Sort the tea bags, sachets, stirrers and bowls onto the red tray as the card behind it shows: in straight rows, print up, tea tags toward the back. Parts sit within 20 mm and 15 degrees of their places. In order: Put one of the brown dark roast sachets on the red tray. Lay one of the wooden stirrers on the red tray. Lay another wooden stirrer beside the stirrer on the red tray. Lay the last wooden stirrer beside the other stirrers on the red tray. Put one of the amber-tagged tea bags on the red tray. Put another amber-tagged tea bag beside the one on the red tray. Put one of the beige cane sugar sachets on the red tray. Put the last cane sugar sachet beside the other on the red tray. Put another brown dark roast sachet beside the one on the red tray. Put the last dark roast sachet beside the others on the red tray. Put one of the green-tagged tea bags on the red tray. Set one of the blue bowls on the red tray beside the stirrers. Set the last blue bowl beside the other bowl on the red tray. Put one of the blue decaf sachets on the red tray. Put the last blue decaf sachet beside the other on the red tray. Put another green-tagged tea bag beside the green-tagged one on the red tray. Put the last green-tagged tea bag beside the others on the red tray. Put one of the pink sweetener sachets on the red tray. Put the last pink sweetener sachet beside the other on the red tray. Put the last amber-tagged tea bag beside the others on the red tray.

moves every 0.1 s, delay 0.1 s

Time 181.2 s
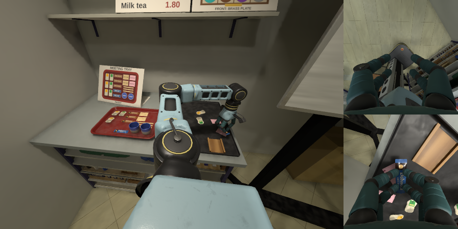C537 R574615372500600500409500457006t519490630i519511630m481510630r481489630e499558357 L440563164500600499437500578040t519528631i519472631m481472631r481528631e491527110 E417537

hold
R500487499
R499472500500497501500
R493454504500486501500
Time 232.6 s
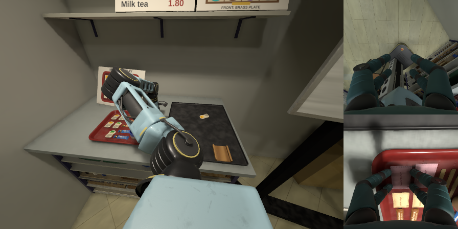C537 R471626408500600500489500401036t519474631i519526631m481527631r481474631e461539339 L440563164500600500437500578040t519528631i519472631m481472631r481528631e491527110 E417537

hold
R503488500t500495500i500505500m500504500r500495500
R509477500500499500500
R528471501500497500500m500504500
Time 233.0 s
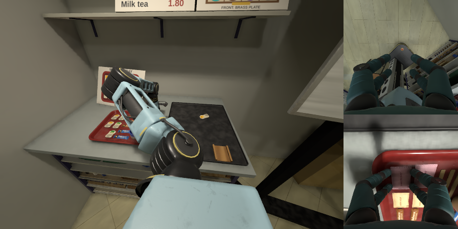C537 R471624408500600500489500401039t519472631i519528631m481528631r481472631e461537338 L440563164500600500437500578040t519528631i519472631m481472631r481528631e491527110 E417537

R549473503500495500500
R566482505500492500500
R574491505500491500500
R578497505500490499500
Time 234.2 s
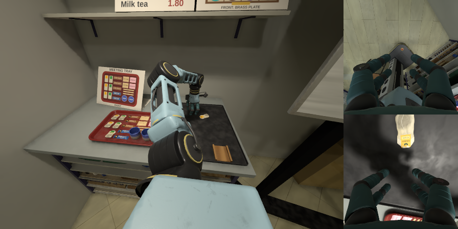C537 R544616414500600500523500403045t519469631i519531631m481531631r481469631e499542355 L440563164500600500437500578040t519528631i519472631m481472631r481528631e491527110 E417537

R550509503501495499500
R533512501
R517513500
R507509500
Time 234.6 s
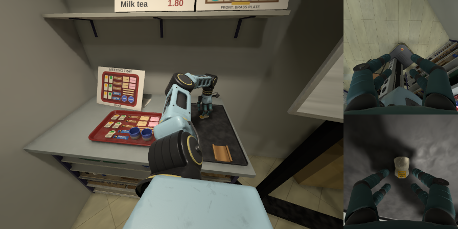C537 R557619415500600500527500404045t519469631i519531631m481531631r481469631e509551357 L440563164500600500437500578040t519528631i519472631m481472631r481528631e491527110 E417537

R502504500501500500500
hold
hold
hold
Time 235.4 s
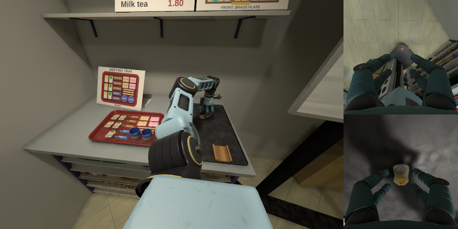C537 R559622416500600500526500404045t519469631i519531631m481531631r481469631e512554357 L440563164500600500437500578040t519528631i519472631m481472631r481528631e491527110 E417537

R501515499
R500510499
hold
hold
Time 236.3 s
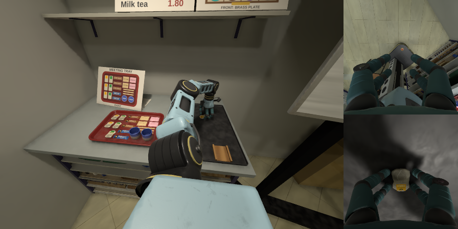C537 R559626416500600500526500403039t519473631i519529631m481528631r481472631e513556357 L440563164500600500437500578040t519528631i519472631m481472631r481528631e491527110 E417537

Rt500505500i500494500m500495500r500505500
Rt500505500m500495500r500505500
Rt500499500i500498500m500501500r500499500
Rt500501499i500497499m500498499r500501499
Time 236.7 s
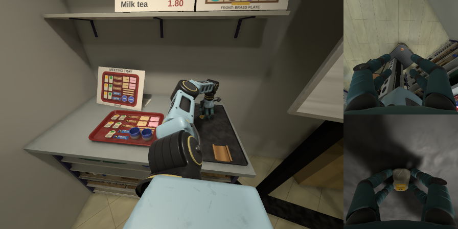C537 R559626416500600500526500403034t519477631i519527632m481524631r481476631e513556357 L440563164500600500437500578040t519528631i519472631m481472631r481528631e491527110 E417537

R500499500
R500496500
R500490500t500501500
R500484499m500499500r500501500
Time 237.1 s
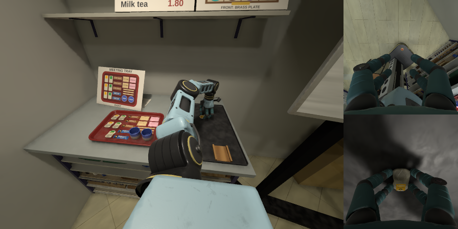C537 R559625416500600500526500403034t519477631i519527631m481523630r481476630e513555357 L440563164500600499437500578040t519528631i519472631m481472631r481528631e491527110 E417537

R500478499
R500474499
R500477499
R500485499
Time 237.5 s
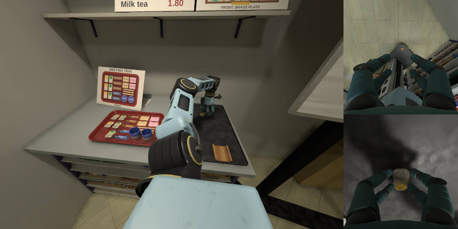C537 R559617416500600500526500404033t519476631i519526631m481523631r481477630e511553357 L440563164500600499437500578040t519528631i519472631m481472631r481528631e491527110 E417537

hold
hold
Ri500499500
hold
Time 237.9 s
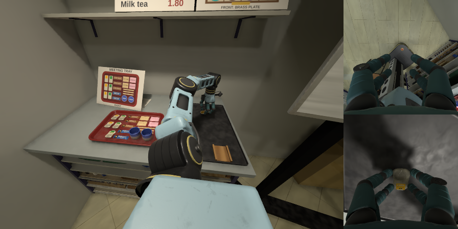C537 R559616416500600500526500404034t519477631i519527631m481523631r481477630e511553357 L440563164500600500437500578040t519528631i519472631m481472631r481528631e491527110 E417537

hold
Ri500498500
R495499497
R484499495
R467498491500503500500
R449498486500509500500
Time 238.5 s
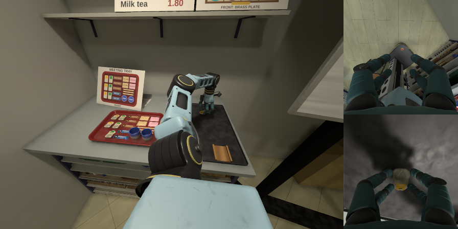C537 R555616415500600501525501403033t519477631i519526631m481523631r481477630e506548356 L440563164500600499437500578040t519528631i519472631m481472631r481528631e491527110 E417537

R435499482500514500500
R428499480499518500500
R426500480499521500500e448469479
R426500480499523500500
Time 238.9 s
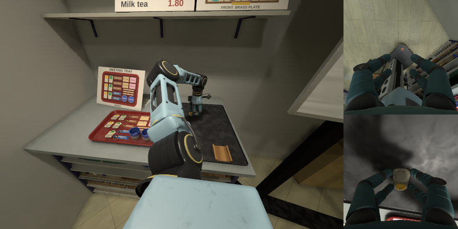C537 R529616408501600502502502400033t519477631i519526631m481523631r481477630e488534351 L440563164500600499437500578040t519528631i519472631m481472631r481528631e491527110 E417537

R427499480499524501500
R427499479499525501500t500502500
R427499480499526501500
R427499480499528501500
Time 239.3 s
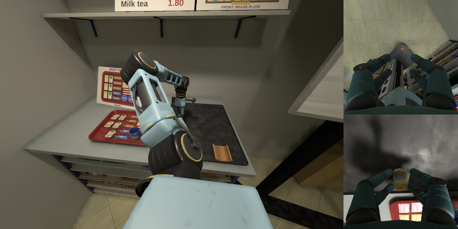C537 R507616402501600502477502403033t519477631i519526631m481523631r481477630e471528342 L440563164500600499437500578040t519528631i519472631m481472631r481528631e491527110 E417537

R427499480499528501500
R427499480499529501500
R428500480499529501500
R428500481499529501500
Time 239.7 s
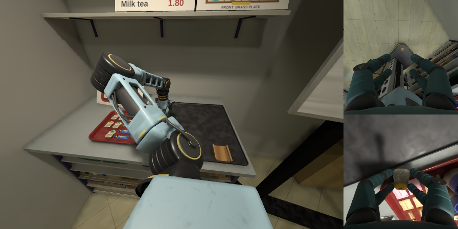C537 R482616395501600501446501416033t519477631i519526631m481523631r481477630e456529330 L440563164500600499437500578040t519528631i519472631m481472631r481528631e491527111 E417537

R428499481499529501500
R427499481500529501500
R427499481500528501500
R427500481500528501500
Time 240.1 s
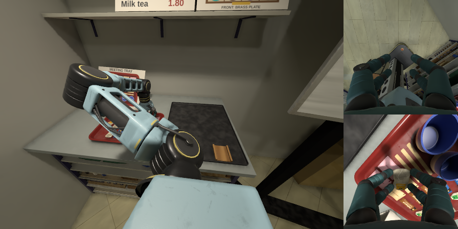C537 R457616388502600501421502439033t519477631i519526631m481523631r481477630e446534317 L440563164500600499437500578040t519528631i519472631m481472631r481528631e492527110 E417537

R427499481500528502500
R427499481500527502500e486514478
R427499481500526502500e489514482
R427500481500525501500e491516487
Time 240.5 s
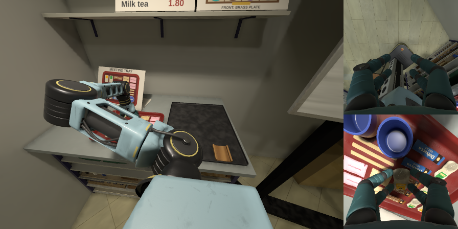C537 R429616381501600501404501470033t519477631i519526631m481523631r481477630e441539309 L440563164500600500437500578040t519528631i519472631m481472631r481528631e492527110 E417537

R428500481500524501500
R431502482500522501500
R438505483500519502500
R446509485500516502500
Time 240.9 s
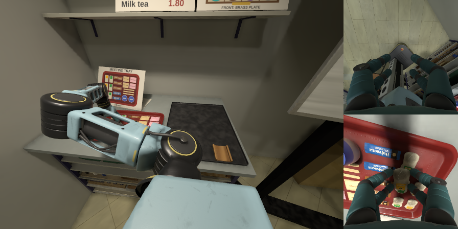C537 R409617376502600500400502493033t519477631i519526631m481523631r481477630e439546307 L440563164500600500437500578040t519528631i519472631m481472631r481528631e492527110 E417537

R457513488500512502500
R470518492500508502500
R483520496500505502500
R492518499
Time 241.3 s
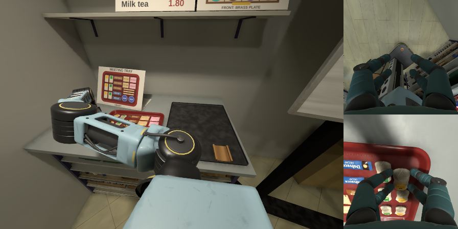C537 R397622372501600500400501504033t519477631i519526631m481523631r481477630e438553310 L440563164500600500437500578040t519528631i519472631m481472631r481528631e492527110 E417537

R498513500
R500507500
R501503500t500501500i500499500
R501501500500500500500t500499500i500499500
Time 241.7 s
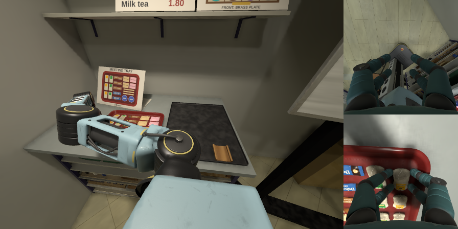C537 R396626372500600500400500505033t519477631i519526632m481523631r481477630e438555310 L440563164500600500437500578040t519528631i519472631m481472631r481528631e492527110 E417537

Rt500498500i500502500m500502500r500498500
Rt500496500i500504500m500504500r500496500
hold
Ri500502500
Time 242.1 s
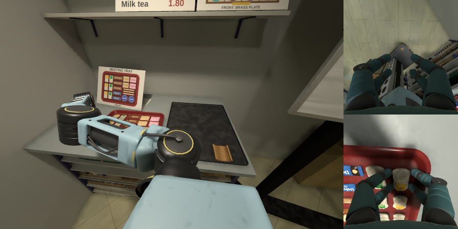C537 R396626372500600500400500505039t519474631i519529632m481526631r481474630e439555311 L440563164500600500437500578040t519528631i519472631m481472631r481528631e492527110 E417537

Rt500498500
hold
Ri500499500
hold
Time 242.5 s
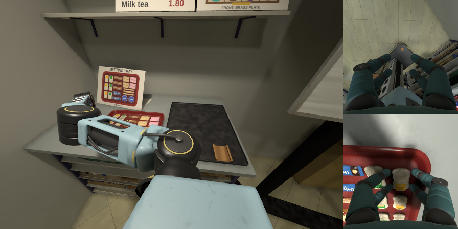C537 R396626372500600500400500505041t519472631i519530632m481527631r481473630e439555311 L440563164500600500437500578040t519528631i519472631m481472631r481528631e492527110 E417537

hold
hold
R502488500t500489500i500510500m500511501r500489501
R503475502t500480500i500519500m500521501r500479501
R509459507
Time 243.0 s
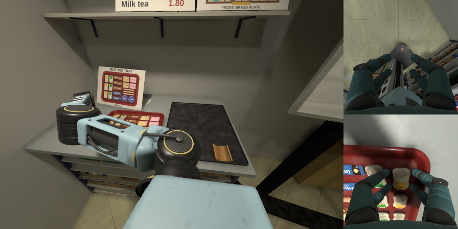C537 R396623372500600500400500505056t519463631i519536632m481534632r481466631e439553310 L440563164500600500437500578040t519528631i519472631m481472631r481528631e492527110 E417537

R516447514
R524441521m500506499
R529439526
R532440528
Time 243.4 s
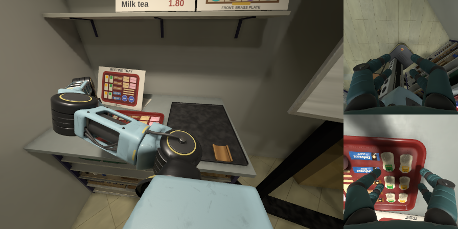C537 R403604379500600500400500505079t519452631i519547632m481547631r481453631e441544312 L440563164500600500437500578040t519528631i519472631m481472631r481528631e492527111 E417537

R533441529
R532444528
R531447527
R527454524
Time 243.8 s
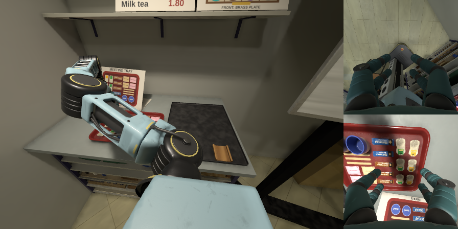C537 R414582390500600500400500505079t519452631i519548632m481548631r481453631e447536320 L440563164500600500437500578040t519528631i519472631m481472631r481528631e492527110 E417537

R523462520
R517472515
R512481510
R508490505
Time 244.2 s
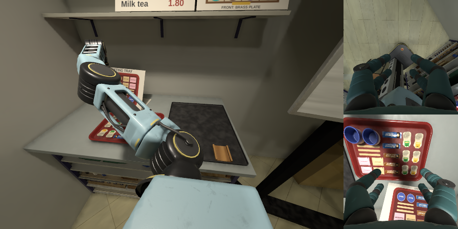C537 R419573394500600500400500505079t519452631i519548632m481548631r481453631e453533327 L440563164500600500437500578040t519528631i519472631m481472631r481528631e492527110 E417537

hold
hold
hold
hold
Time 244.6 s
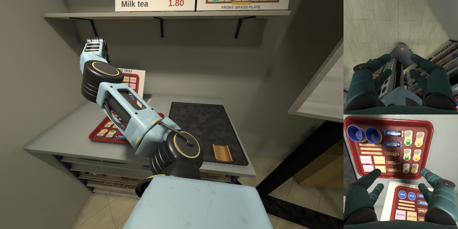C537 R420572395500600500400500505079t519452631i519548632m481548631r481453631e453532328 L440563164500600500437500578040t519528631i519472631m481472631r481528631e492527110 E417537

hold
hold
hold
hold
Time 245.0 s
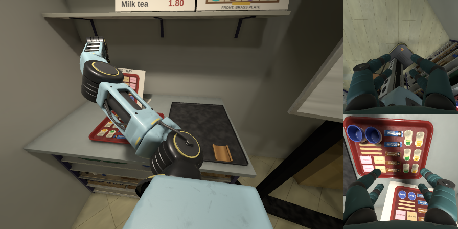C537 R420572395500600500400500505079t519452631i519548632m481548631r481453631e453532328 L440563164500600500437500578040t519528631i519472631m481472631r481528631e492527110 E417537

hold
hold
hold
hold
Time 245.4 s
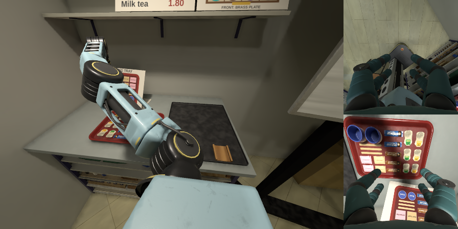C537 R420572395500600500400500505079t519452631i519548632m481548631r481453631e453532328 L440563164500600500437500578040t519528631i519472631m481472631r481528631e492527110 E417537

done
